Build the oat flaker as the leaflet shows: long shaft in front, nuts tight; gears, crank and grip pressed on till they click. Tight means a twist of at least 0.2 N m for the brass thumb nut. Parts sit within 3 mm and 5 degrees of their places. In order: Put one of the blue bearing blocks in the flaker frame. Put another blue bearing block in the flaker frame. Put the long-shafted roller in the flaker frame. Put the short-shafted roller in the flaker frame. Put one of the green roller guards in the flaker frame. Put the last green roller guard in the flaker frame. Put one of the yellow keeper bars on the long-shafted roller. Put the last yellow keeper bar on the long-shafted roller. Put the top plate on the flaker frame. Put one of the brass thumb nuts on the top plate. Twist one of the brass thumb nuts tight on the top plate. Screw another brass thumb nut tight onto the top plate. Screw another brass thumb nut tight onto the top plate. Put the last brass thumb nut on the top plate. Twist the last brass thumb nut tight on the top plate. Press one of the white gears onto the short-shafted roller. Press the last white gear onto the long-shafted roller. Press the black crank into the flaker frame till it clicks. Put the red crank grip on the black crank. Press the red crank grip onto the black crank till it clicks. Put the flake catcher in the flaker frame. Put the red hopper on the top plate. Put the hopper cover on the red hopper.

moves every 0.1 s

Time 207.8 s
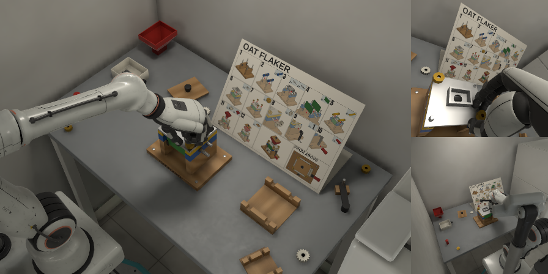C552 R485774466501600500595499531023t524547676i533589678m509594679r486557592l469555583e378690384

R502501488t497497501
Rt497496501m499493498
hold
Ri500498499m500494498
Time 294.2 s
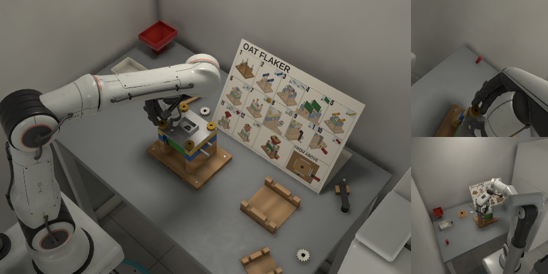C552 R469774483500600499425500567024t521544676i535594679m509584676r486557594l470555585e412687410

R494500517i498492497m500497498
R486500512i498492497m500504501
R487499496i500498500m500506502
R489499485i501502501m500505502
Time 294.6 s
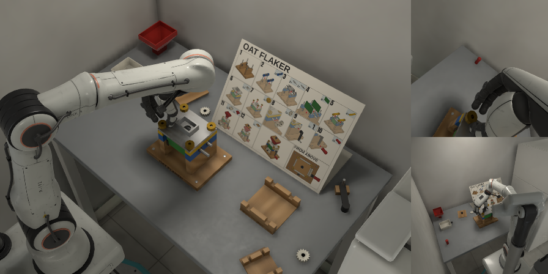C552 R466774485501600499425501566026t517540677i533586677m509587677r486557594l470555585e411686410

R484499486t505504500i501503502
R487499488t506507500i500503501
R502499485t506510499
R515500487t504510498
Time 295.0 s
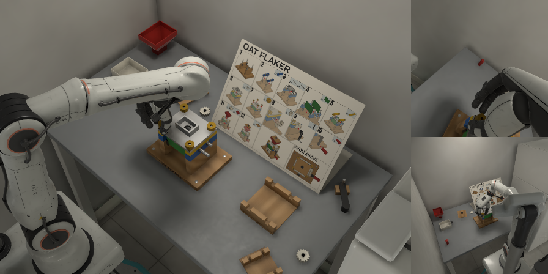C552 R464774479501600500426501567024t523545677i533589678m509590678r486557594l470555585e407686407

R516500499t501503499
R514500508t499499500m500496499
R514501511t498497501m500494498
R508500513m500494498
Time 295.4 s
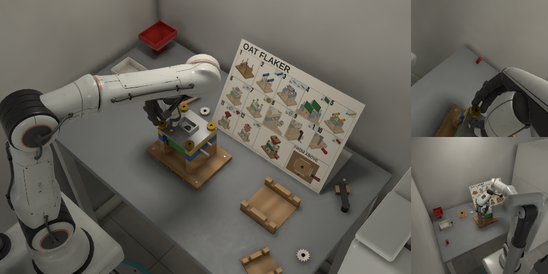C552 R469774483500600499425500567026t522545677i535595679m509589678r486557594l470555585e412687410

R494500518i499494498m500498499
R485500513
R487499497i500498500m500501501
R489499485t501503499
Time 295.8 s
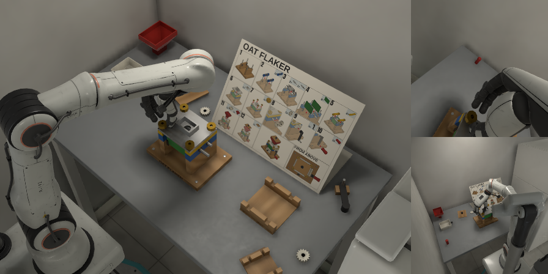C552 R466774485501600499425501566028t517540677i534588678m509589678r486557594l470555585e411687411

R484499486t505504499i500501501
R487499488t506507499
R501499484t506510498
R514499487t503510498
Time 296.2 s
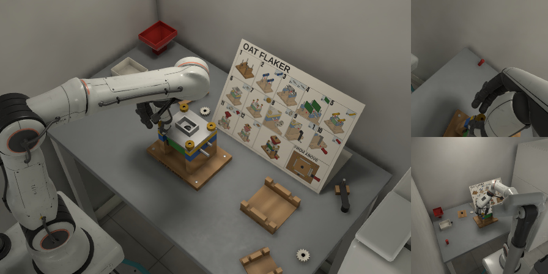C552 R464774479501600500425501567024t523545676i534589678m509590679r486557594l470555585e407686407

R517499499t500503499
R515500509t499499500
R514501511t498497501m500494498
R507500513i500498499m500494497
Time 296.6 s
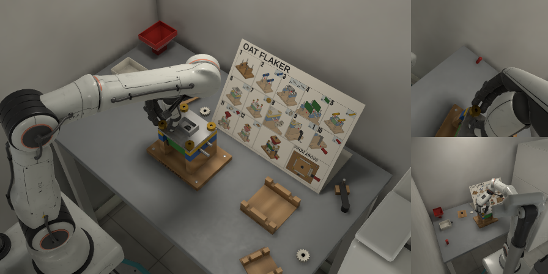C552 R469774483500600499425500567026t522544676i535595680m509589678r486557594l470555585e412687411

R494500518m500498499
R485500513i499493498m500501500
R488499496i500498500m500501501
R489499485i499500500
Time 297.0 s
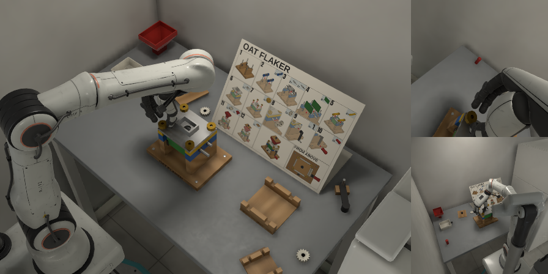C552 R466774485501600499425501566027t517540677i534588678m509589678r486557594l470555585e411687411

R484499486t505505499i500501500
R487499488t507507499i500501500
R502499484t507511498
R515499486t504511498
